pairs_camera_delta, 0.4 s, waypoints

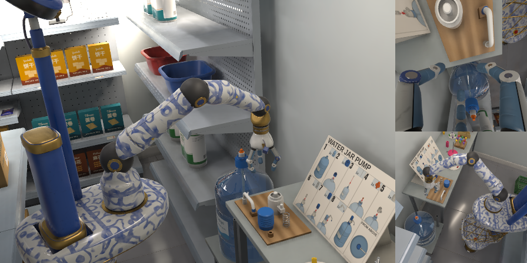R 252 134 1772, 9 90 42, -89 -12 45, 69, tips 0 -43 147, 36 21 147, -37 21 147. Camera 1001, -9 -91 -41

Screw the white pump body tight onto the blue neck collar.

position x=+32 y=+61 z=-104 rotation rx=-3.5 ry=-26.8 rz=-12.2 grip=+1 thumb thumb_x=+0 thumb_y=+1 thumb_z=+0 index index_x=+0 index_y=+0 index_z=+0 middle middle_x=+0 middle_y=+0 middle_z=+0
